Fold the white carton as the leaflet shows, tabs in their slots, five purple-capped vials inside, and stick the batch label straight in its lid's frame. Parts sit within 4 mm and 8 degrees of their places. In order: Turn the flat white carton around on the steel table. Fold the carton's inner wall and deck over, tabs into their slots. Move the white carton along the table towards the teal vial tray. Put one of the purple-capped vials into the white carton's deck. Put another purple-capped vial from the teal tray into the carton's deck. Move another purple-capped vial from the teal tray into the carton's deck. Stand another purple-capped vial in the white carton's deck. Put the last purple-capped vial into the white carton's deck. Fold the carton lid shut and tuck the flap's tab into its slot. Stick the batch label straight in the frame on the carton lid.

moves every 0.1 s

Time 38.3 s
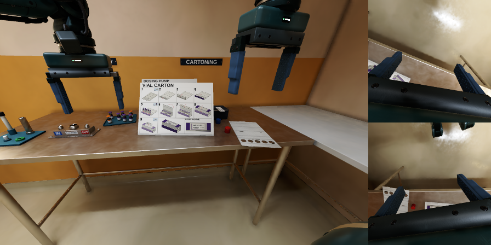C524 R538512320500600500404500470110e594486277 L441526331500600500405500470110e418487261

hold
R500498500 L500498500
R500492500e500492500 L500492500e500492500
R500485500e500484500 L500484500e500483500
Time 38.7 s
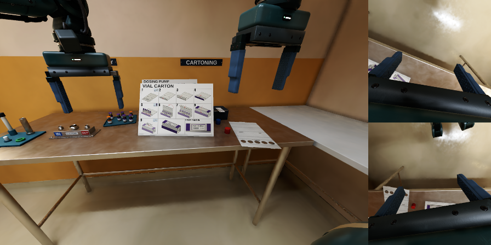C524 R538512320500600500404500470110e593487277 L441526331500600500405500470110e418488261

R500478500e500479500 L500478500e500479500
R500474500e498478500 L500474500e502479501
R500476500e498478500 L500476500e501479501
R500478500e499479500 L500478500e501479500
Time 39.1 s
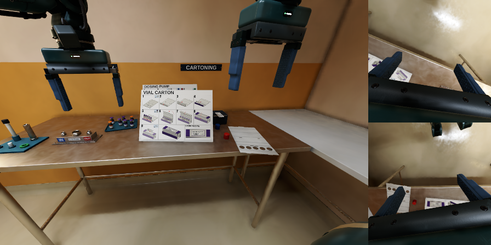C524 R538510320500600500404500470110e593486277 L441525331500600500405500470110e418488262

R500480500e500480500 L500481500e500480500
R500481500e500480500 L500481500e500480500
R500481500e500480500 L500481500e499481500
R500481500e501480500 L500481500e499480500
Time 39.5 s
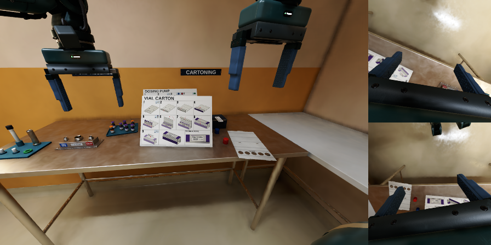C524 R538510320500600500404500470110e593486277 L441525331500600500405500470110e418488262

R500480500e501480500 L500480500e500479500
R500482500e502480500 L500482500e499479499
R500488500e503484500 L500488500e498482499
hold
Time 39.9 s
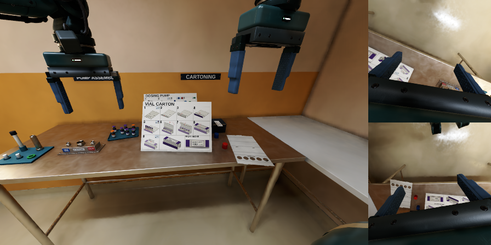C524 R538512320500600500404500470110e593486277 L441526331500600500405500470110e418487262

hold
hold
hold
hold
B500500499
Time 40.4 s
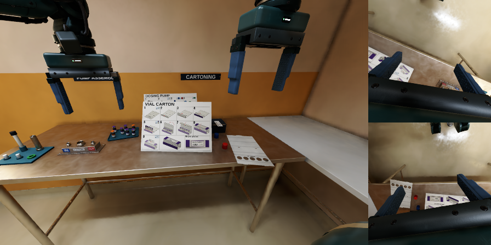C524 R538512320500600500404500470110e594486277 L441526331500600500405500470110e418487261

B503498494
B507494484
B512490474
B516487464
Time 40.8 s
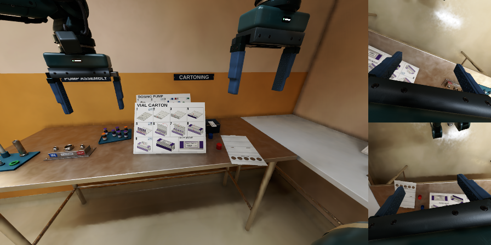C524 R538512320500600500404500470110e592486277 L441526331500600500405500470110e417487259

B520483455
B523480447
B526477441
B529475434
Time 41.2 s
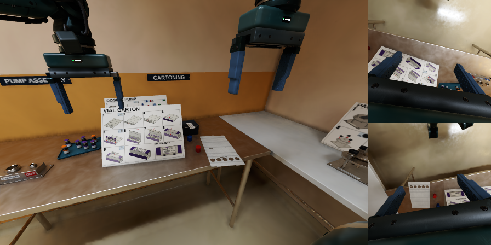C524 R538512320500600500404500470110e592486277 L441526331500600500405500470110e416487257

B531473428
B532471425
B534469421
B535469419
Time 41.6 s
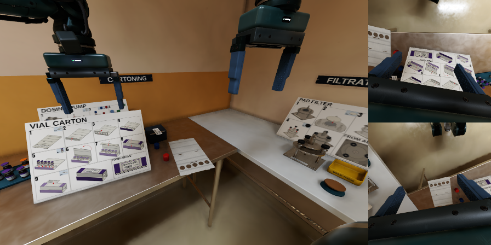C524 R538512320500600500404500470110e591486278 L441526331500600500405500470110e416487256

B535469419
B533470421
B533470422
B532471426
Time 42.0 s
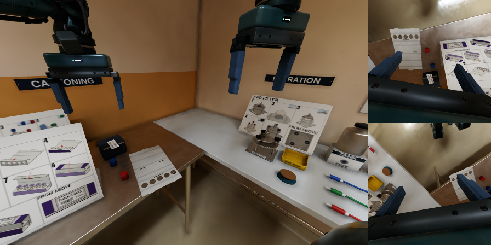C524 R538512320500600500404500470110e591486277 L441526331500600499405500470110e416487257

B530473431
B527476436
B525479442
B521482451
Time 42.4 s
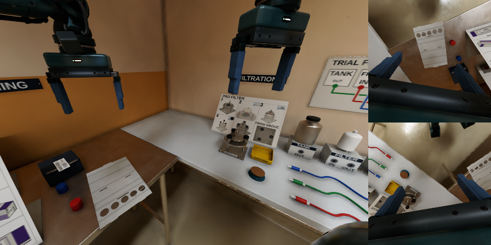C524 R538512320500600500404500470110e592486277 L441526331500600499405500470110e416487258

B518485459
B514488469
B510492477
B505496488
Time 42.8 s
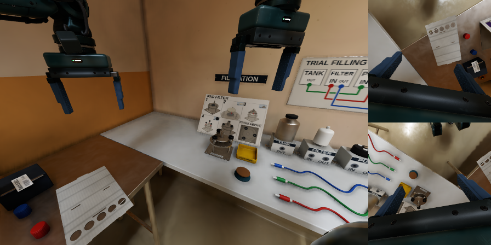C524 R538512320500600500404500470110e593486277 L441526331500600499405500470110e417487260

hold
hold
hold
hold
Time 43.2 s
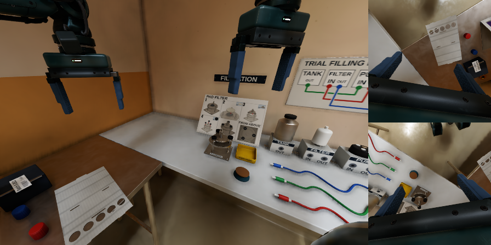C524 R538512320500600500404500470110e594486277 L441526331500600500405500470110e418487261

hold
hold
hold
Re498497496
Re496493491
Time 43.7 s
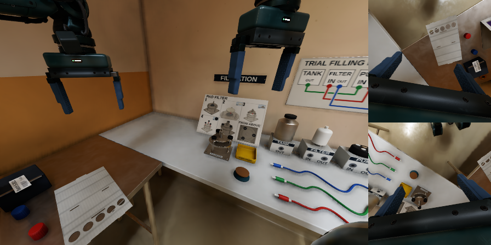C524 R538512320500600500404500471110e593485276 L441526331500600500405500470110e418487261

Re495492488
R499501499499503502460 L500504499500499497460
R498503499497507506460e506506503 L502511499501497491460
R495507499493515512460 L503521498502492482460
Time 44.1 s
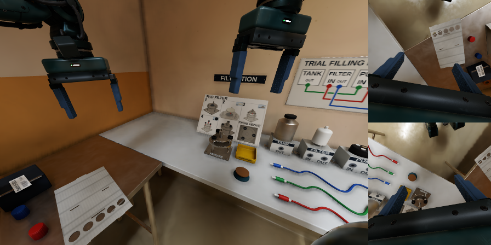C524 R538513319494600497403493478095e593484274 L442530331510600501406509467097e415488261

R492511499488523518460 L504532496503487472460
R490512498483529522460 L505537495502483464466e442527479
R489512499480532524460 L505537496500479461500e443534477
R489513500476532524460 L504535498497475461500e447540475
